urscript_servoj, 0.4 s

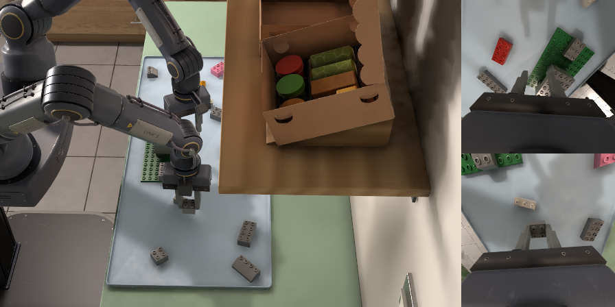R joints 8 46 8 94 -38 46 -61, 509 -218 69, 1 0 -100, 100 -6 1, 30. L joints -18 55 9 86 -33 52 -19, 495 9 97, 0 0 -100, -91 -41 0, 42. Torso joints 532. Base. Camera 646 -1363 1449, -2 69 -72, 100 2 -1
servoj([0.1367, 0.8089, 0.1385, 1.6329, -0.6566, 0.7951, -1.0616]) # right
rq_move(184) # right
servoj([-0.3065, 0.9611, 0.1511, 1.5087, -0.5738, 0.9094, -0.3332]) # left
rq_move(156) # left
set_torso([0.532])
set_base([0.000, 0.000, 0.0000])

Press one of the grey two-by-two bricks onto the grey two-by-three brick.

servoj([-0.0428, 0.8114, 0.1503, 1.7712, -0.6954, 0.7474, -0.8329]) # right
rq_move(255) # right
servoj([-0.1690, 0.9885, 0.0836, 1.3708, -0.5164, 0.9335, -0.1980]) # left
set_base([0.000, 0.000, 0.0001])
